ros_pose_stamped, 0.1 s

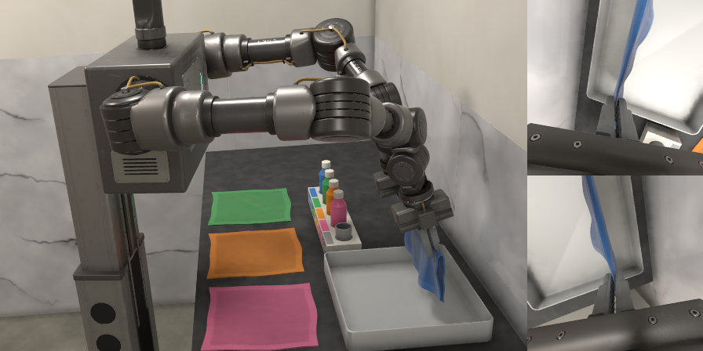R 639 -143 188, 28 4 -96, 95 14 28, 5. L 614 30 188, 28 4 -96, -95 -14 -28, 5. Base. Camera 415 -1339 855, -10 92 -38, 100 8 -5
right_pose: {position: {x: 0.6385, y: -0.1432, z: 0.1880}, orientation: {x: 0.647, y: 0.749, z: 0.106, w: 0.094}}
right_gripper: {position: 0.0046}
left_pose: {position: {x: 0.6138, y: 0.0303, z: 0.1880}, orientation: {x: -0.749, y: 0.648, z: -0.091, w: 0.107}}
left_gripper: {position: 0.0046}
base: {forward: 0.0000, left: 0.0000, turn_left: 0.000}

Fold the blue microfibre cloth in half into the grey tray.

right_pose: {position: {x: 0.6746, y: -0.1392, z: 0.1810}, orientation: {x: 0.645, y: 0.745, z: 0.127, w: 0.110}}
right_gripper: {position: 0.0060}
left_pose: {position: {x: 0.6497, y: 0.0342, z: 0.1810}, orientation: {x: -0.745, y: 0.645, z: -0.111, w: 0.126}}
left_gripper: {position: 0.0062}
base: {forward: 0.0001, left: 0.0000, turn_left: 0.000}
